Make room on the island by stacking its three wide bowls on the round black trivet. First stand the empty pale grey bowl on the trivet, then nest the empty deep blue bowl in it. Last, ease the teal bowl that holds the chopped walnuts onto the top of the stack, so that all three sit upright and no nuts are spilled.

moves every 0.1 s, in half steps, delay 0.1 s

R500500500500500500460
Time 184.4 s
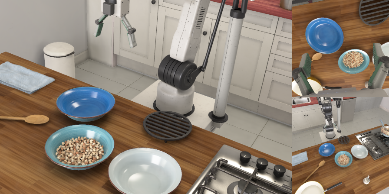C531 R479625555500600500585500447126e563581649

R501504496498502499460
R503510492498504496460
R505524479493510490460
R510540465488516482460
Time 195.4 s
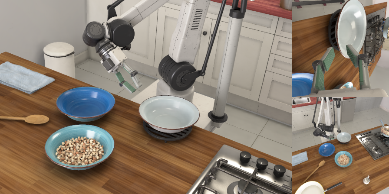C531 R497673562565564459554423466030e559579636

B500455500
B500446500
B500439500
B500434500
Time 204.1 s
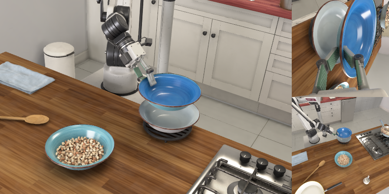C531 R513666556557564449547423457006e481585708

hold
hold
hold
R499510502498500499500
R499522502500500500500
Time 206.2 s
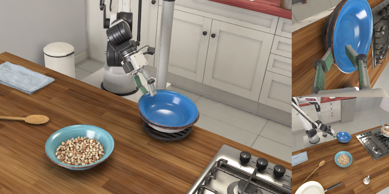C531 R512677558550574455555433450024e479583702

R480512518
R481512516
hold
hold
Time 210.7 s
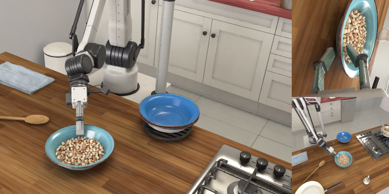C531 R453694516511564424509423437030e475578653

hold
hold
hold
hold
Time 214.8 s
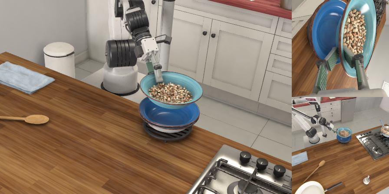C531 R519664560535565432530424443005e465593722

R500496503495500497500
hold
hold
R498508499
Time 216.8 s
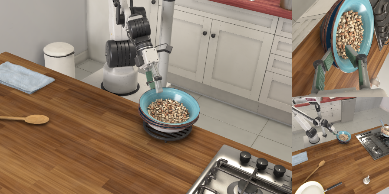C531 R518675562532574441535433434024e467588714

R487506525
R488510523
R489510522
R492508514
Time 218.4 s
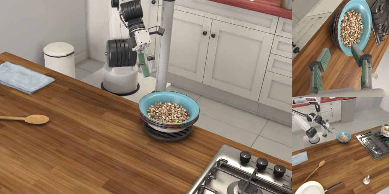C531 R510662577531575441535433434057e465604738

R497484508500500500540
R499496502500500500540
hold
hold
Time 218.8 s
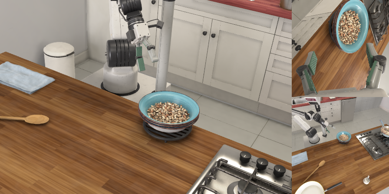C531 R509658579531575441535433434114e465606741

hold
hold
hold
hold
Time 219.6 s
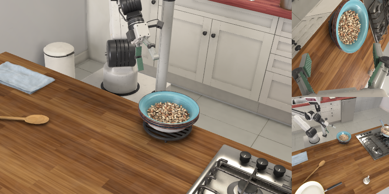C531 R509658578531575441535433434126e465606741

done
